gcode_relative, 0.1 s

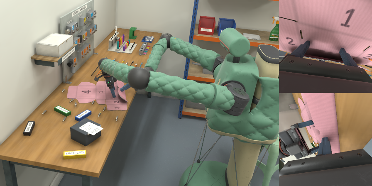R 740 -80 35, 79 20 -58, -56 -14 -82, 0. L 795 -67 17, -29 -7 -96, 23 -97 0, 100. Base. Camera 459 1755 990, 8 -88 -46, -99 -12 6

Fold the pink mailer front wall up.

T1 G91 G1 X-6.6 Y-3.5 Z7.7 A-0.5 B1.9 C0.1 S0.0
T2 G91 G1 X0.7 Y0.2 Z-0.7
M100 (base) 0.0 0.1 0.1
